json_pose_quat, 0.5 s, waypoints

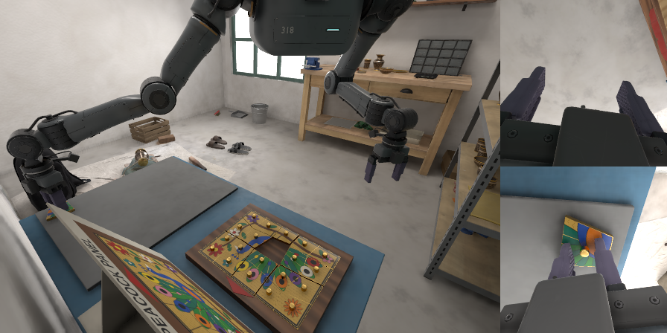R 206 -789 31, 0 0 -100, -51 -86 -1, 29. L 200 276 52, 0 0 -100, 0 -100 0, 94. Base. Camera 845 -269 496, -86 10 -49, 12 99 0
{"right": {"position": [0.206, -0.789, 0.031], "rotation": [0.003, -0.964, 0.264, -0.001], "gripper": 0.029}, "left": {"position": [0.200, 0.276, 0.052], "rotation": [0.000, -1.000, 0.000, 0.000], "gripper": 0.094}, "base": [0.000, 0.000, 0.000]}

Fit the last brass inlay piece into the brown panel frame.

{"right": {"position": [0.206, -0.789, 0.032], "gripper": 0.000}}
